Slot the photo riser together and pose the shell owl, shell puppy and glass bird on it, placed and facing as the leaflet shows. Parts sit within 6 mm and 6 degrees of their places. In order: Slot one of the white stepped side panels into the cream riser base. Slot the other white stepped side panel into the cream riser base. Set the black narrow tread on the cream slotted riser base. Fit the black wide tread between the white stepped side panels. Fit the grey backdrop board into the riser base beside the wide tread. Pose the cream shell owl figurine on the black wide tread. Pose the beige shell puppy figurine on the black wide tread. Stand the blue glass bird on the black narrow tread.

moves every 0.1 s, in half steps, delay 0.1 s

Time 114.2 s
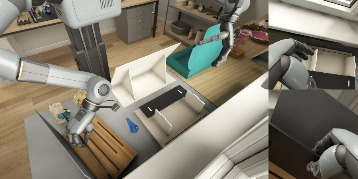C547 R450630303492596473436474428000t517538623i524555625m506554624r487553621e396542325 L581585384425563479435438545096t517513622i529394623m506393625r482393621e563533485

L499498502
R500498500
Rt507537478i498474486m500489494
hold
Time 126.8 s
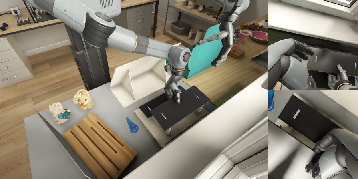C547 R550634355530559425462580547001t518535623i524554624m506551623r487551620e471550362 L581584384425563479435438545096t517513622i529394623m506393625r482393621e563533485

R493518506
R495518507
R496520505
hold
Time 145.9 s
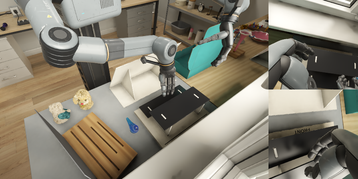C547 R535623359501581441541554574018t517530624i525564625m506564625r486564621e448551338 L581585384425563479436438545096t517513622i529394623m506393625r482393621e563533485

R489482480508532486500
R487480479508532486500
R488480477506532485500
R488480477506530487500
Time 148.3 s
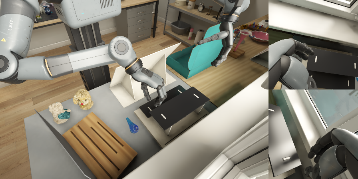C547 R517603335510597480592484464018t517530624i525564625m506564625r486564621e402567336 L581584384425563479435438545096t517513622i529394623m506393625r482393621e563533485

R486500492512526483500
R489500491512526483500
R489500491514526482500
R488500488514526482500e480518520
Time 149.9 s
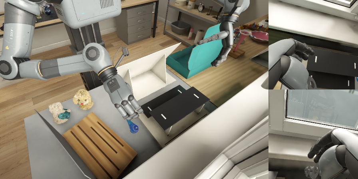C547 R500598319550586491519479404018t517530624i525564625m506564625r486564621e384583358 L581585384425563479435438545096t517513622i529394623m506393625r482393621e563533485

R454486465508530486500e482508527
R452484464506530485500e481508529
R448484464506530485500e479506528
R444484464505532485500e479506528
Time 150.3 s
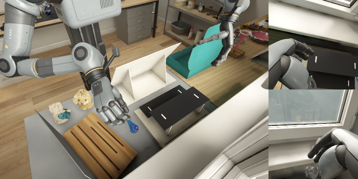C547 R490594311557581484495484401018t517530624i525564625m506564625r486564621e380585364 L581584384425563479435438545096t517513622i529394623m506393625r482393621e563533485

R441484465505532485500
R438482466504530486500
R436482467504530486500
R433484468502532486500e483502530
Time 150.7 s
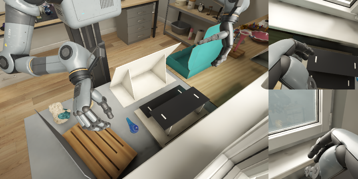C547 R477590303561575473471489405018t517530624i525564625m506564625r486564621e375586370 L581584384425563479435438545096t517513622i529394623m506393625r482393621e563533485

R432482470501532487500
R431482472500530489500
R433484477500528489500
R439484480498526490500e486500527
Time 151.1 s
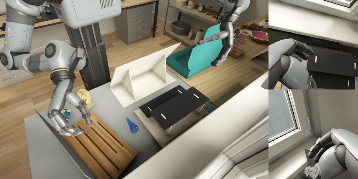C547 R461586297560569459449494414018t517530624i525564625m506564625r486564621e371587377 L581584384425563479435438545096t517513622i529394623m506393625r482393621e563533485

R446488483500522491500
R455498487499518493500
R466508492498514495500
R478520495499510497500
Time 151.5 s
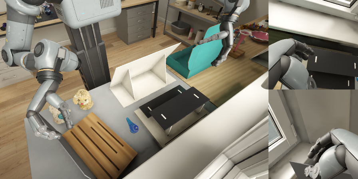C547 R450585293557565450436497423018t517530624i525564625m506564625r486564621e369587383 L581584384425563479435438545096t517513622i529394623m506393625r482393621e563533485

R486528498
R494522499500502500500
hold
hold
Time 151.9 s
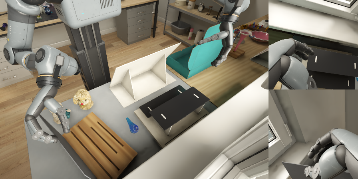C547 R447589293556564447433498426018t517530624i525564625m506564625r486564621e368587387 L581584384425563479435438545096t517513622i529394623m506393625r482393621e563533485

hold
R494516493503500497500e493496501
R489532486507500494500e489494506
R490540489e493498512
R495542496e496502514
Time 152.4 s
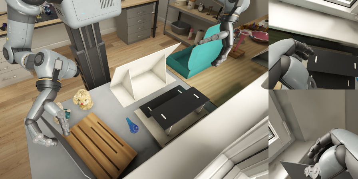C547 R446593291558564449433501426018t517530624i525564625m506564625r486564621e367587388 L581584384425563479435438545096t517513622i529394623m506393625r482393621e563533485

R500536500
R501526503
R501514503
hold
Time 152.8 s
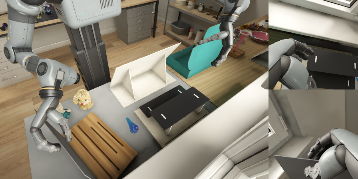C547 R446600291558564449433501426018t517530624i525564625m506564625r486564621e367587390 L581584384425563479435438545096t517513622i529394623m506393625r482393621e563533485

hold
hold
hold
R500500500t500503500i500497500m500497500r500498500
Rt500506500i500495500m500495500r500496500
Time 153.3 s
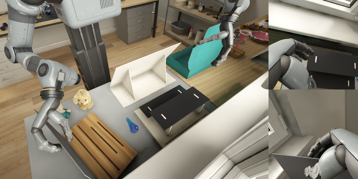C547 R446601291558564449433501426018t517530624i525564625m506564625r486564621e367587390 L581584384425563479435438545096t517513622i529394623m506393625r482393621e563533485

Ri500495500m500495500r500496500
Rt500506500i499495500m500495500r500496500
Rt500505500i499495500m500495500r500496500
Rt500505500i499494500m500495500r500496500
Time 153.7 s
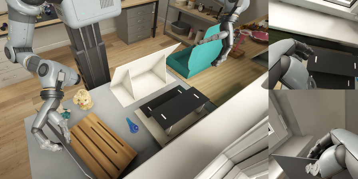C547 R446601291558564449433501426005t517536624i525558625m506558625r486559621e367587390 L581584384425563479435438545096t517513622i529394623m506393625r482393621e563533485

R500496500t500505500i499494500m500495500r500496500
R500482500t501508497i500495498m500498499r501493500
R500466500t503524489i499488494m500494496r501493500
R500454500t506537478i498480489m500490493e498496484
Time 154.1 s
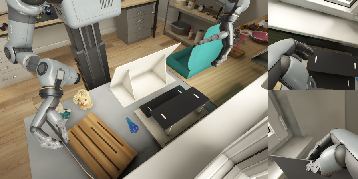C547 R446598291558564449433501426000t516539624i524554625m506554625r487554621e367587390 L581584384425563479435438545096t517513622i529394623m506393625r482393621e563533485

R500454500t507539476i498478488m500489493r501493497e497494481
R500470500m500488494r501490495
Rt507537478
R500498500i498476488r501493497
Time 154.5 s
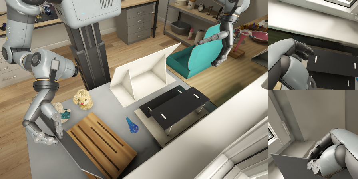C547 R446591291558564449433501426000t516542623i524554624m506554624r487552621e367587387 L581584384425563479435438545096t517513622i529394623m506393625r482393621e563533485

hold
L500496500
L500480500
L502460501
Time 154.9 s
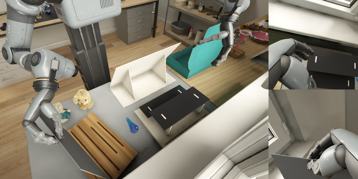C547 R446591291558564449433501426000t516542623i524554625m506553624r487552621e367587387 L581583384425563479435438545096t517513622i529394623m506393625r482393621e563533485

L515446500498498504500
L531442498497496507500
L547452503496492509500
L552468510498488510500
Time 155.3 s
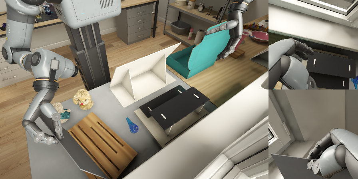C547 R446591291558564449433501426000t516542623i524554625m506553624r487552621e367587387 L586572384424560476437437545096t517513622i529394623m506393625r482393621e564530484

L537498521500482509500
L514524528502480505500
L502534531501480503500
L497530527501484503500
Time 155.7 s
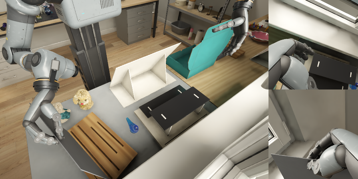C547 R446591291558564449433501426000t516542623i524554625m506553624r487552621e367587387 L592573388424556466435433536096t517513622i529394623m506393625r482393621e563530486

Rt508537478i498476487m500489494r501492496 L497518516502490501500
hold
hold
hold
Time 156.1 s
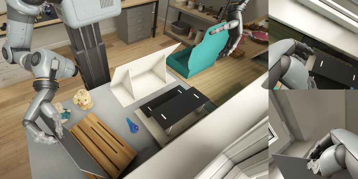C547 R446591291558564449433501426000t517542623i524554625m506553624r487551621e367587387 L592576391426556462433433531096t517513622i529394623m506393625r482393621e562530491

hold
hold
L500500500
hold
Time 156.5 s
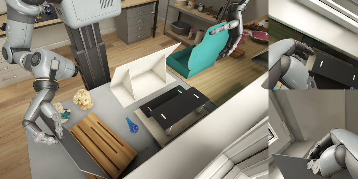C547 R446591291558564449433501426000t517542623i524554625m506553624r487551621e367587387 L592576390426556462433433531096t517513622i529394623m506393625r482393621e562530491

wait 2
L500500500
hold
R509496504500496500500
R528490510498492499500
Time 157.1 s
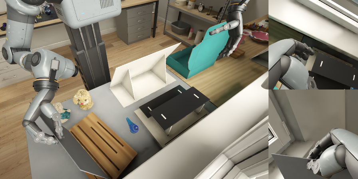C547 R446591291558564449433501425000t517542623i524554625m506553624r487551621e367587387 L592577390426556462433433531096t517513622i529394623m506393625r482393621e562530491

R547484516498486499500
R562480523498482499500e514504473
R573476528497478501500e519504467
R585474531497474501500e528506462
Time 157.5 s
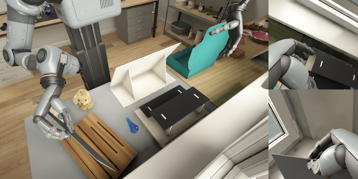C547 R456588294563563454441501420000t517542623i524554625m506553624r487551621e370587384 L592577390426556462433433531096t517513622i529394623m506393625r482393621e562530491

R591472531496474498500e534506458
R593470532496472498500e539504456
R594470535497472501500e543502456
R594470535497472501500e548502455
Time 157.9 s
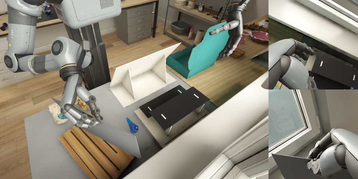C547 R478581302571562467460498408000t517542623i524554625m506553624r487551621e380589372 L592576390426556462433433531096t517513622i529394623m506393625r482393621e562530491

R594472535496472498500e550500456
R592472534496472498500
R594472535496470498500
R595474533498470499500
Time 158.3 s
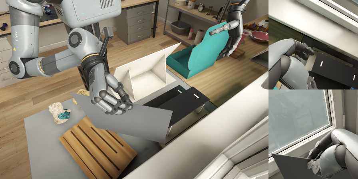C547 R497576309576561479477495403000t517542623i524554625m506553624r487551621e388589365 L592577390426556462433433531096t517513622i529394623m506393625r482393621e562530491

R594476535498470499500e559488460
R594478535496470498500e559484460
R594478535496470498500e563484466
R596478535498470499500e566482470
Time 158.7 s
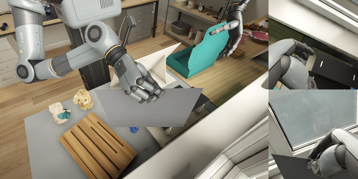C547 R518570316579561495499493400000t517542623i524554625m506553624r487551621e401587356 L592577390426556462433433531096t517513622i529394623m506393625r482393621e562530491

R596480535498470499500e567478472
R596482535496470498500e567476477
R596486535496470498500e566472479
R598490536498470499500t507536479m500490495r501492496e567470481
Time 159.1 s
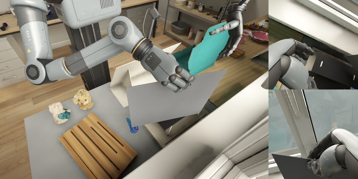C547 R542566326578561514525490404000t517542623i524554625m506553624r487551621e420581349 L592577390426556462433433531096t517513622i529394623m506393625r482393621e562530491

R597498534499470497500e567470488
R596508535499470497500e564470493
R585528531497474497500e555476500
R566554524498480499500
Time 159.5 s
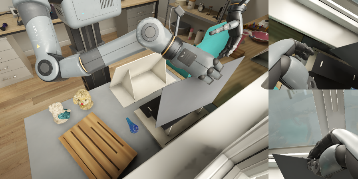C547 R561566333574561529544489411000t517542623i524554625m506553624r487551621e431575347 L592577390426556462433433531096t517513622i529394623m506393625r482393621e562530491

R539570515500488500500
R515574506501494498500
R500570500
R496562498
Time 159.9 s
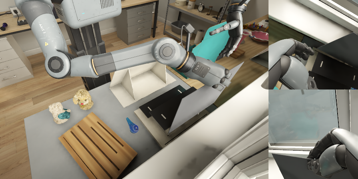C547 R571579337571561536553488416000t517542623i524554625m506553624r487550621e436576350 L593577390426556462433433531096t517513622i529394623m506393625r482393621e562530491

R498548499
R499538502
R499524502
R498512499
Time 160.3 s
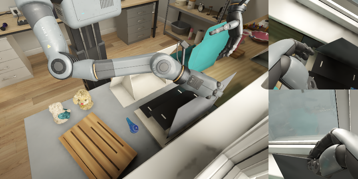C547 R571590337571560536553488416000t517542623i524554625m506553624r487550621e436579354 L592577390426556462433433531096t517513622i529394623m506393625r482393621e562530491

hold
hold
hold
hold
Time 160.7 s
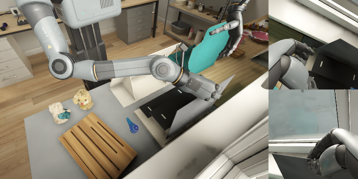C547 R571592336571560536553488416000t517542623i524554625m506553624r487550621e435580354 L592577390426556462433433531096t517513622i529394623m506393625r482393621e562530491

R497502497498500499500
R492506492497498497500
R489508491497496497500
R491508492497496497500
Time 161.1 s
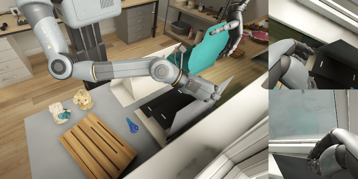C547 R570593335572560536553486417000t517542623i524554625m506553624r487550621e435580354 L592577390426556462433433531096t517513622i529394623m506393625r482393621e562530491

R495508496
R501508503
R506506507
R506504507
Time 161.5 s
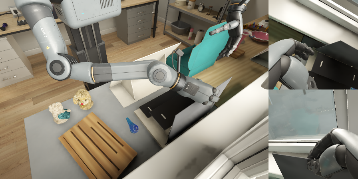C547 R570595335572559536554484418000t517542623i524554625m506553624r487550621e434581354 L592577390426556462433433531096t517513622i529394623m506393625r482393621e562530491

R506500507
R507500510e506498501
R507500510
R507502510
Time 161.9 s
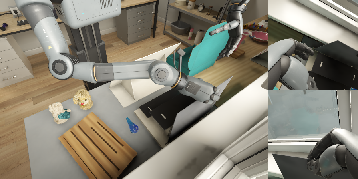C547 R571596337572559536554484418000t517542623i524554625m506553624r487550621e435581355 L592577390426556462433433531096t517513622i529394623m506393625r482393621e562530491

R507502510
R508502508
R508500508
R506500507
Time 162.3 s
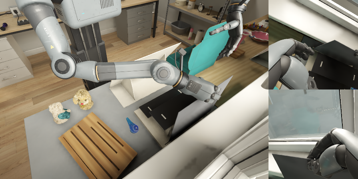C547 R573596339572559536554484418000t517542623i524554625m506553624r487550621e437581357 L592577390426556462433433531096t517513622i529394623m506393625r482393621e562530491

R505500502
R503500497
R502500496
hold
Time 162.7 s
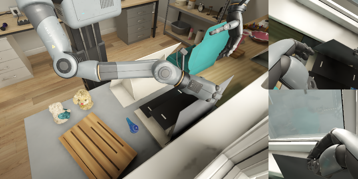C547 R574596339572559536554484418000t517542623i524554625m506553624r487550621e438581357 L592577390426556462433433531096t517513622i529394623m506393625r482393621e562530491

hold
hold
R495500498
R489500495
R485502494t507535480m500491496r501492495
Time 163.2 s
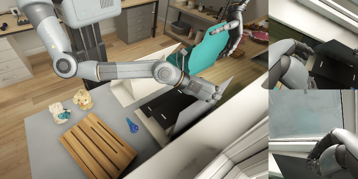C547 R574597338572559536554484418000t517542623i524554625m506553624r487550621e438581357 L592577390426556462433433531096t517513622i529394623m506393625r482393621e562530491

R486502492
R482504490
R481506489499500502500
R482506490
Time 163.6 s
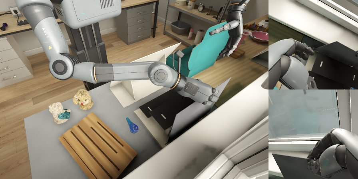C547 R570597337572559536554484418000t517542623i524554625m506553624r487550620e434581356 L592577390426556462433433531096t517513622i529394623m506393625r482393621e562530491

R490506493499500502500
R498508504496500505500
R504510515491500505500
R504512521490500502500
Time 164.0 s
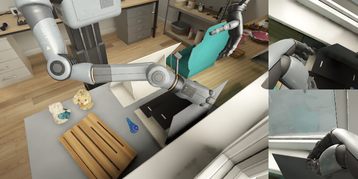C547 R569599337570562534555483418000t517542623i524554625m506553624r487550620e433582356 L592577390426556462433433531096t517513622i529394623m506393625r482393621e562530491

R500510524489500500500
R493506521490500498500
R491500516493500495500
hold
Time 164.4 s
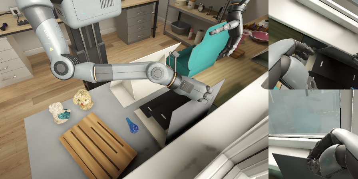C547 R568601341571563530555476420000t517542623i524554625m506553624r487550620e432585360 L592577390426556462433433531096t517513622i529394623m506393625r482393621e562530491

R501498498
R507498490
R508498486
R508498486
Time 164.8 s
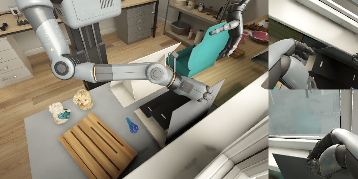C547 R569601340572563530554476420000t517542623i524554625m506552624r487550620e433585360 L592577390426556462433433531096t517513622i529394623m506393625r482393621e562530491

R507498488t506535480i498475486m500491495r500494496
R507498490
R504498491
R503500493
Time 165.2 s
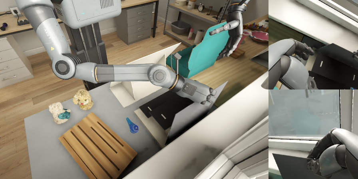C547 R571601337572563530555476420000t517542623i524555625m506552624r487549619e435584359 L592577390426556462433433531096t517513622i529394623m506393625r482393621e562530491

R502500495m500492495r500496498
hold
R500500500498500499500
hold
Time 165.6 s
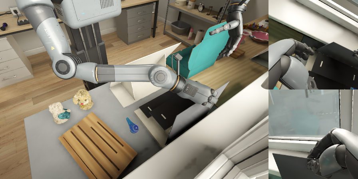C547 R571601336572563530554476420000t517542623i524555625m506552624r487549619e435583359 L592577390426556462433433531096t517513622i529394623m506393625r482393621e562530491

hold
hold
R501500498
hold
hold
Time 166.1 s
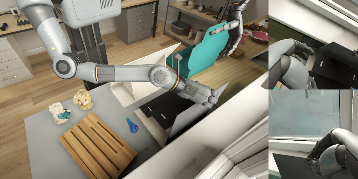C547 R571601336572563529554475420000t517542623i524555625m506552624r487549619e435583359 L592577390426556462433433531096t517513622i529394623m506393625r482393621e562530491

hold
Rt502519492i499486494m500496498r500498499
Rt501500500i500499500m500499500r500499500
Rt500499500i500501500m500501500r500501500
Rt500499500i500501500m500502500r500502500
Rt500499499i500502499m500502499r500503500
Rt500498500i500502500m500503500r500503500
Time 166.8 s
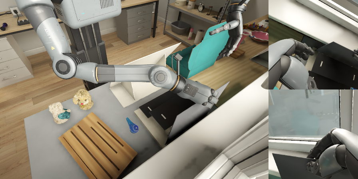C547 R571601336572563529554475420000t518539623i524557625m506554624r487551619e435583359 L592577390426556462433433531096t517513622i529394623m506393625r482393621e562530491

Rt499491500i501508499m500508500r499510501
Rt499487501i501511500m500511501r499513501
Rt499490501i501508500m500509501r499511501
Rt500495500i500503500r499507501
